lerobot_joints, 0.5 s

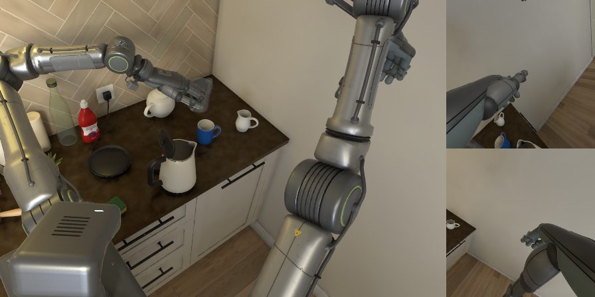R joints 122 9 33 14 -115 25, 711 17 791, 0 0 -100, 100 0 0, 114, tips 18 -13 147, 25 124 148, 5 125 149, -15 125 145, -33 123 122. L joints 21 105 122 109 -50 17, 516 404 496, 13 -22 -97, -90 38 -20, 0, tips 77 -114 95, 28 -96 125, 5 -100 132, -16 -93 126, -38 -82 109. Torso joints 891. Camera 47 -243 1211, 50 47 -73, 77 -63 11
{"right_j1.pos": 122.4, "right_j2.pos": 9.4, "right_j3.pos": 33.5, "right_j4.pos": 14.0, "right_j5.pos": -114.9, "right_j6.pos": 24.5, "right_grip.pos": 100, "right_thumb_x.pos": 17.7, "right_thumb_y.pos": -12.7, "right_thumb_z.pos": 147.0, "right_index_x.pos": 25.1, "right_index_y.pos": 124.1, "right_index_z.pos": 148.4, "right_middle_x.pos": 4.7, "right_middle_y.pos": 124.6, "right_middle_z.pos": 149.1, "right_ring_x.pos": -14.9, "right_ring_y.pos": 125.1, "right_ring_z.pos": 144.7, "right_little_x.pos": -33.4, "right_little_y.pos": 122.9, "right_little_z.pos": 122.4, "left_j1.pos": 21.1, "left_j2.pos": 105.2, "left_j3.pos": 121.5, "left_j4.pos": 109.1, "left_j5.pos": -49.6, "left_j6.pos": 17.4, "left_grip.pos": 0, "left_thumb_x.pos": 76.9, "left_thumb_y.pos": -114.0, "left_thumb_z.pos": 95.2, "left_index_x.pos": 27.6, "left_index_y.pos": -95.6, "left_index_z.pos": 124.7, "left_middle_x.pos": 5.4, "left_middle_y.pos": -99.8, "left_middle_z.pos": 132.2, "left_ring_x.pos": -15.6, "left_ring_y.pos": -93.2, "left_ring_z.pos": 126.1, "left_little_x.pos": -37.6, "left_little_y.pos": -81.5, "left_little_z.pos": 108.5, "t1.pos": 891.0}

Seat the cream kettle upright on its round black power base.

{"right_j1.pos": 122.3, "right_j2.pos": 9.4, "right_j3.pos": 33.6, "right_j4.pos": 14.0, "right_j5.pos": -115.1, "right_j6.pos": 24.6, "right_grip.pos": 100, "right_thumb_x.pos": 17.7, "right_thumb_y.pos": -12.6, "right_thumb_z.pos": 147.0, "right_index_x.pos": 25.1, "right_index_y.pos": 124.1, "right_index_z.pos": 148.4, "right_middle_x.pos": 4.7, "right_middle_y.pos": 124.6, "right_middle_z.pos": 149.1, "right_ring_x.pos": -14.9, "right_ring_y.pos": 125.1, "right_ring_z.pos": 144.7, "right_little_x.pos": -33.4, "right_little_y.pos": 122.9, "right_little_z.pos": 122.4, "left_j1.pos": 7.7, "left_j2.pos": 94.5, "left_j3.pos": 123.8, "left_j4.pos": 101.5, "left_j5.pos": -31.4, "left_j6.pos": 8.0, "left_grip.pos": 0, "left_thumb_x.pos": 77.0, "left_thumb_y.pos": -113.9, "left_thumb_z.pos": 95.2, "left_index_x.pos": 27.6, "left_index_y.pos": -95.5, "left_index_z.pos": 124.7, "left_middle_x.pos": 5.3, "left_middle_y.pos": -99.7, "left_middle_z.pos": 132.2, "left_ring_x.pos": -15.5, "left_ring_y.pos": -94.1, "left_ring_z.pos": 125.8, "left_little_x.pos": -37.6, "left_little_y.pos": -81.4, "left_little_z.pos": 108.5, "t1.pos": 891.0}
